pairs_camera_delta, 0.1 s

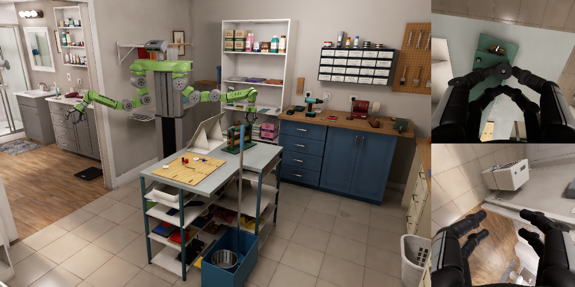R -1142 -183 2250, -56 81 -16, -55 -51 -66, 53, tips 19 -34 146, 18 35 146, -18 35 146, -18 -34 146. L 298 -181 2437, -1 94 35, 91 15 -38, 21, tips 19 19 146, 18 -18 146, -18 -5 146, -18 5 146. Base. Camera 896, 1 -94 -35

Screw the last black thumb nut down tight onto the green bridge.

R: position x=+0 y=+0 z=+0 grip=+1 thumb thumb_x=+0 thumb_y=+0 thumb_z=+0 index index_x=+0 index_y=+0 index_z=+0 middle middle_x=+0 middle_y=+0 middle_z=+0 ring ring_x=+0 ring_y=+0 ring_z=+0 | L: position x=-7 y=-2 z=+4 rotation rx=-0.2 ry=+27.1 rz=+10.3 grip=-15 thumb thumb_x=+0 thumb_y=-15 thumb_z=-6 index index_x=+0 index_y=+20 index_z=-8 middle middle_x=+0 middle_y=+23 middle_z=-13 ring ring_x=+0 ring_y=-23 ring_z=-13 | base forward=+0 left=+0 turn_left=+0.0
